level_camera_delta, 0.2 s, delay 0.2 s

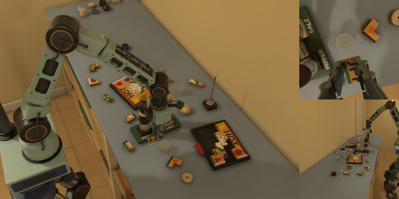R 34 1000 778, 0 100 3, 39 2 -92, 25. Base. Camera 1135, 0 72 70, 100 0 0

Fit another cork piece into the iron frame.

R548507501499465499495 B500500500
